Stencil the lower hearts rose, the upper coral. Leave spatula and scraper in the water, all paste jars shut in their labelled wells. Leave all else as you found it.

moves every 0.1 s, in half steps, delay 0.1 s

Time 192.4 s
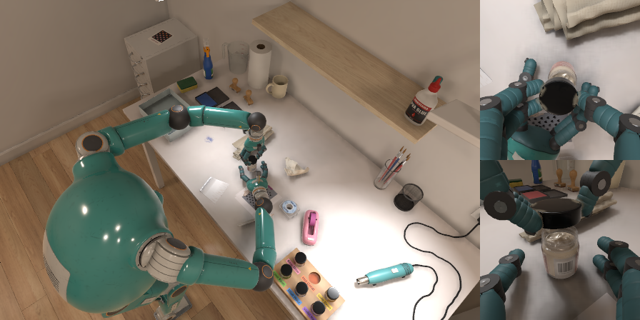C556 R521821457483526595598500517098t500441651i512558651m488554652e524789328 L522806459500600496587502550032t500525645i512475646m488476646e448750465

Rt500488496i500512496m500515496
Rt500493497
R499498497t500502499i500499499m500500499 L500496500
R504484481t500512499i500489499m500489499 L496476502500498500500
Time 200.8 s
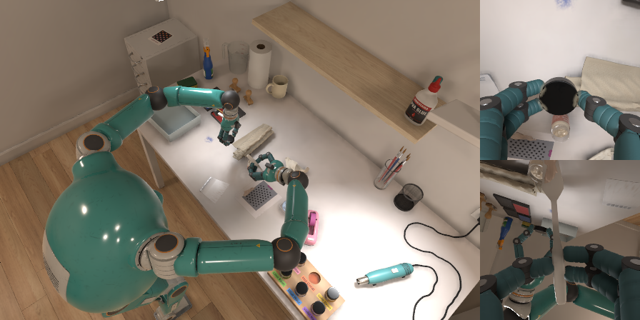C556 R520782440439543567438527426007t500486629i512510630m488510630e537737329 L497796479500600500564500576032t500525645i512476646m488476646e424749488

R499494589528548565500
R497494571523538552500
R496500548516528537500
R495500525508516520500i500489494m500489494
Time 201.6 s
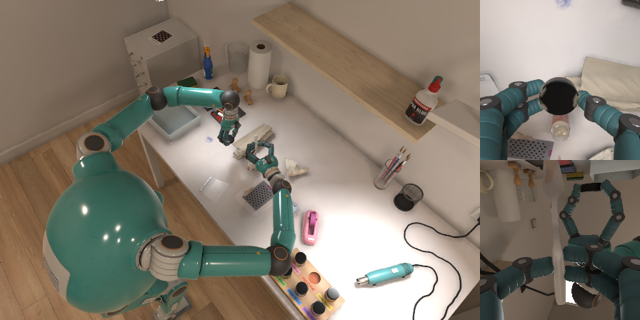C556 R521779459458500591409500458007t500486629i512510630m488510630e535763333 L497796479500600500565500576032t500525645i512476646m488476646e424749488

hold
hold
hold
R493524507t500516490i500485491m500486492
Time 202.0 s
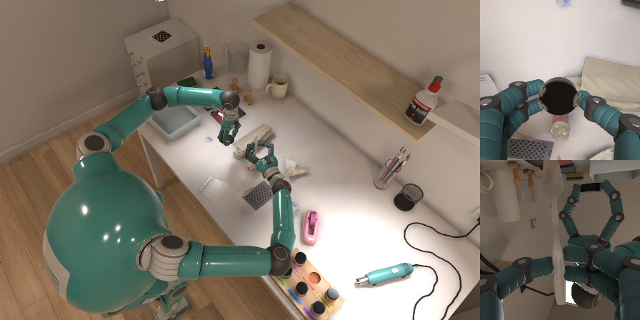C556 R521779459458500591409500458007t500486629i512510630m488510630e535763333 L497796479500600500564500576032t500525645i512476646m488476646e424749488

R488548511t500517489i500485490m500485491
R492560509t500518488i500484490m500484490
R498558503
R500556500 L500500500
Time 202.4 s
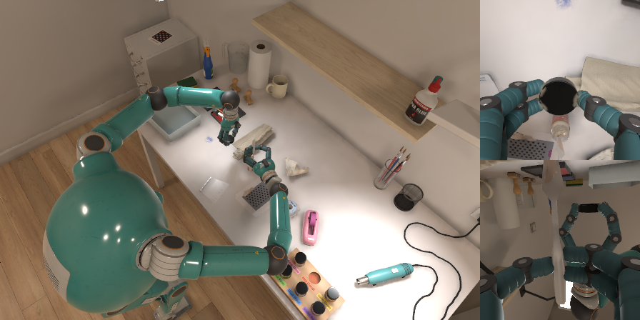C556 R519789461458500591409500458006t500487629i512510630m488510630e533769335 L497796479500600500564500576032t500525645i512476646m488476646e424749488

R500552500
R495532507 Lt500469486m500526490
R494512513
R494496515
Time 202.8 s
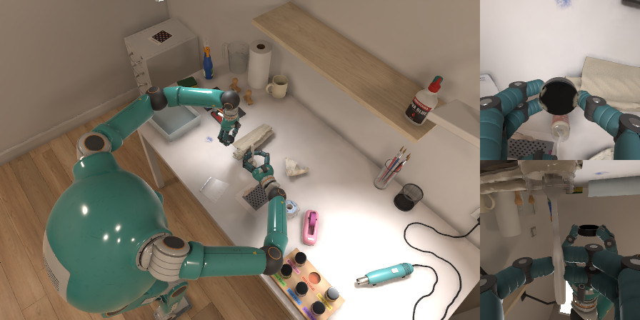C556 R518798461458500591409500458006t500487629i512510630m488510630e531776337 L497796479500600500565500576032t500525645i512476646m488476646e424749488

R495490514
R497476508
R499464502
R501456498
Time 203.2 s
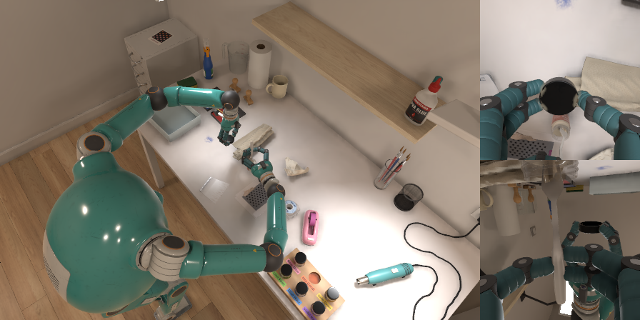C556 R517796464458500591409500458006t500487629i512510630m488510630e531775339 L497796479500600500564500576032t500525645i512476646m488476646e424749488

R499452497
R497450493499492494500
R496454488496482485500
R492474480492464473500
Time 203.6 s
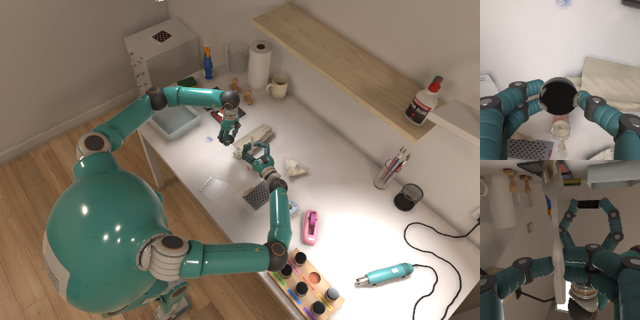C556 R517784463454502589411503454006t500487629i512510630m488510630e534767338 L497796479500600500564500576032t500525645i512476646m488476646e424749488

R486496474486446461500e507414551
R484506470483438454500e498418569
R480508469481436453500
R478514468481434450500
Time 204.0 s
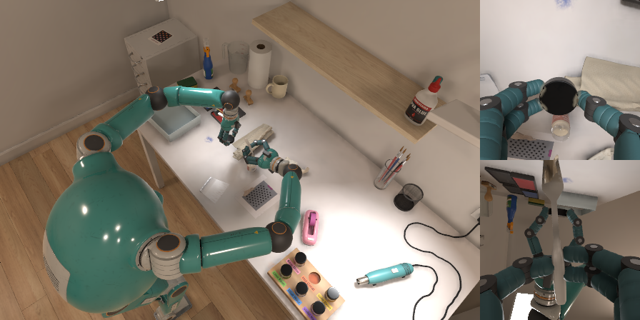C556 R513784456428528564439519423006t500487629i512510630m488510630e535750347 L497796479500600500564500576032t500525645i512476646m488476646e424749488

R480510469481434450500
R483516464481434450500
R489522459482434451500
R498528453482434451500
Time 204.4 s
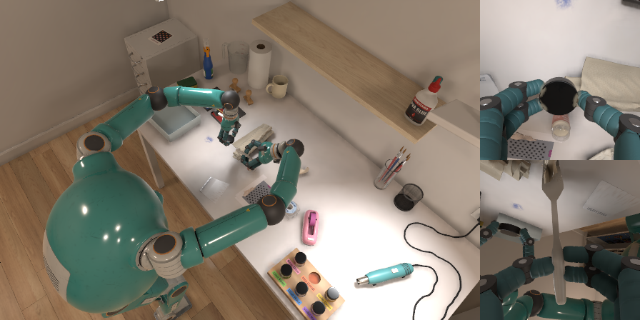C556 R510788447424562520491520402006t500487629i512510630m488510630e530740364 L497796479500600500564500576032t500525645i512476646m488476646e424749488

R506534448483434450500
R512538443483434450500e474462538
R515542440481434450500e476462527
R516544438481434450500e481462516
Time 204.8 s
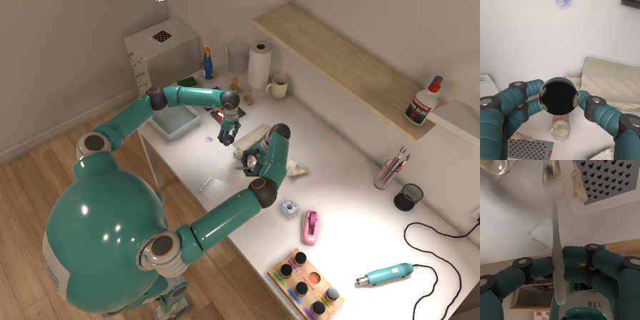C556 R512795436448584483537505407006t500487629i512510630m488510630e523732375 L497796479500600500564500576032t500525645i512476646m488476646e424749488

R515546440482436451500
R511554449485444458500
R503560463488456468500
R497562483494476481500
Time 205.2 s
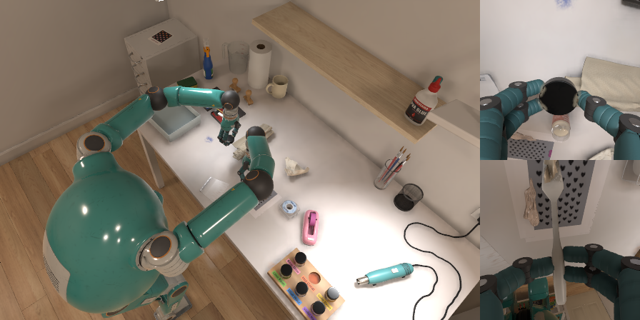C556 R517806423495591458571474435006t500487629i512510630m488510630e520725377 L497796479500600500564500576032t500525645i512476646m488476646e424749488

R493554500
R493532503
R496512502500500500500
hold
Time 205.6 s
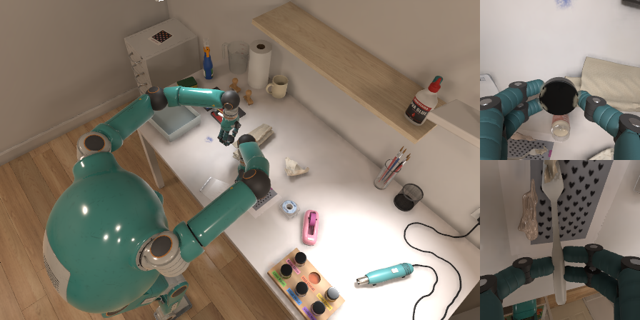C556 R516817421507589455575466444006t500487629i512510630m488510630e518730381 L497796479500600500564500576032t500525645i512476646m488476646e424749488

hold
hold
hold
R502498501
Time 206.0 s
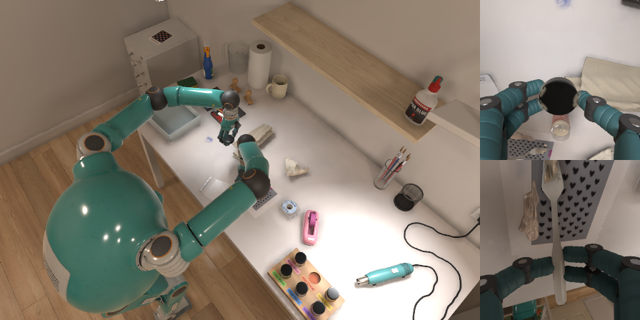C556 R516817421507589455576466444006t500487629i512510630m488510630e518730381 L497796479500600500564500576032t500525645i512476646m488476646e424749488

hold
hold
hold
R501512498
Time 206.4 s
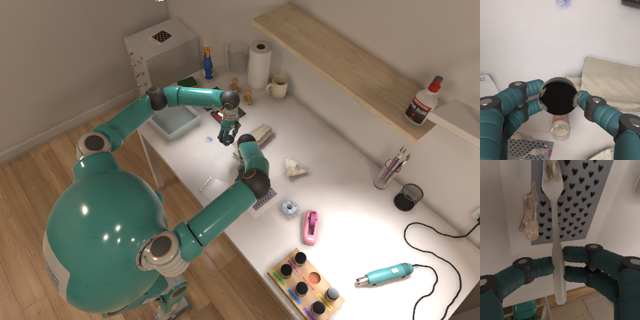C556 R516816421507589455576466444006t500487629i512510630m488510630e518730381 L497796479500600500564500576032t500525645i512476646m488476646e424749488

R501524498
R500528500
R500526500
R501526498
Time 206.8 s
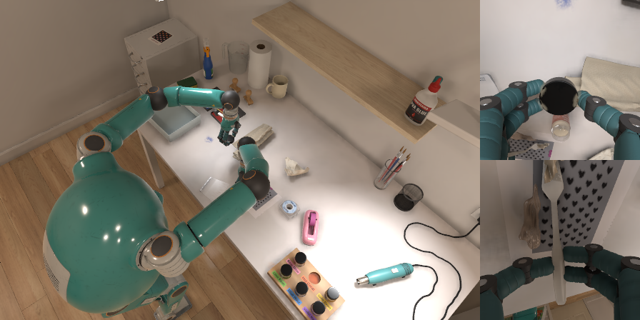C556 R516820421507589455576466444006t500487629i512510630m488510630e518732381 L497796479500600500564500576032t500525645i512476646m488476646e424749488

R503522495
R508514488
R514506483
R516502480
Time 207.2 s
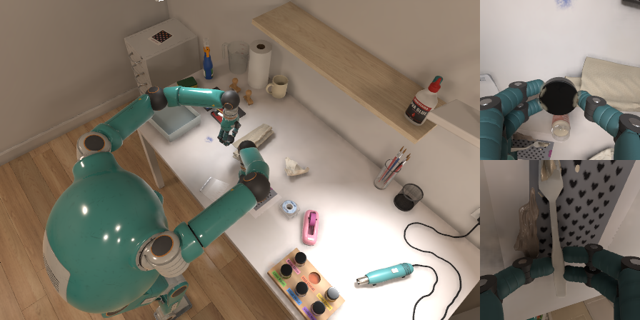C556 R518825420507589456576466444006t500487629i512509629m488510631e519735381 L497796479500600500565500576032t500525645i512476646m488476646e424749488

R516500480e509490487
R518500481
R517500482
R516502480
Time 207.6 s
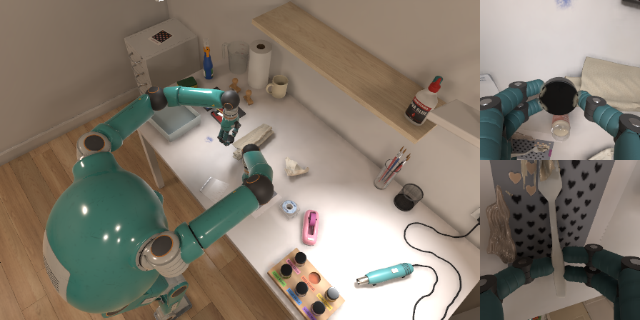C556 R521825416507589456576466444006t500487629i512509629m488510631e521733378 L497796479500600500564500576032t500525645i512476646m488476646e424749488

R516502480
R516502480
R516500480t500517489i500485492m500483488
R515500481
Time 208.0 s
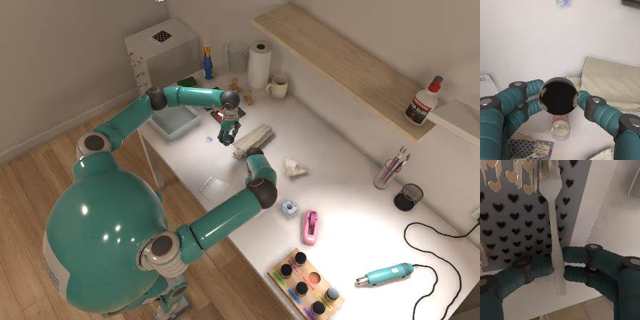C556 R525825412507589456576466444006t500487629i512509629m488510631e523732374 L497796479500600500564500576032t500525645i512476646m488476646e424749488

R518500481
R518500481
R515498481
R508486488
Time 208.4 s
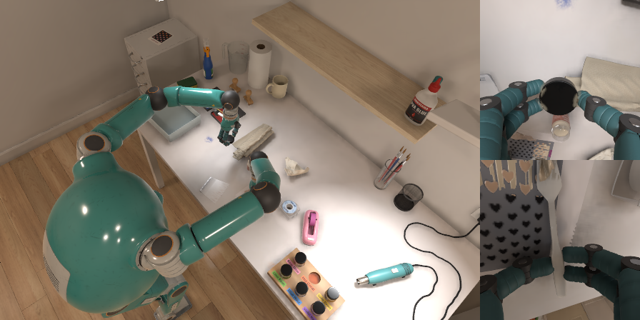C556 R528825408507589456576466444006t500487629i512509629m488510631e526732371 L497796479500600500565500576032t500525645i512476646m488476646e424749488

R501474498
R484474513
R467484526
R455492534
